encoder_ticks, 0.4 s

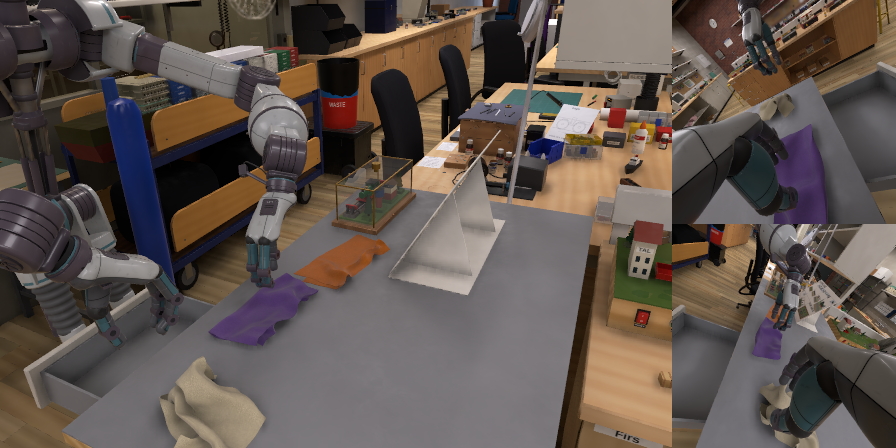R joints 88 62 -95 82 121 -55 -63, 691 -388 1012, 0 0 -100, 36 93 0, 42, tips 22 27 153, 30 89 155, 6 90 154. L joints 75 27 -83 81 88 -50 -28, 712 -56 938, 0 0 -100, -26 97 0, 47, tips 22 -24 153, 30 -91 154, 6 -93 154. Torso joints 568. Base. Camera 1278 -839 1506, -41 80 -44, 90 44 -3
3044,2757,972,2982,3423,1418,1336,42,22,27,153,30,89,155,6,90,154,2897,2352,1107,2965,3045,1479,1726,47,22,-24,153,30,-91,154,6,-93,154,568,0,0,2048

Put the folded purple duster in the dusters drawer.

3044,2757,972,2982,3423,1418,1336,42,21,27,153,30,89,155,6,89,154,2892,2306,1134,2888,3141,1396,1515,42,21,-30,153,30,-88,155,6,-91,154,568,0,0,2048
